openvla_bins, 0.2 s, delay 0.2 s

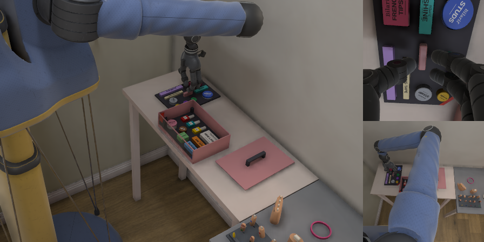R 34 -167 2113, -4 76 65, 58 55 -60, 21, tips 0 -22 177, 15 21 178, -15 20 178. Camera 1325, 4 -76 -65

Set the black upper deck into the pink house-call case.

128 136 134 128 128 127 34 128 128 128 128 128 128 128 128 128
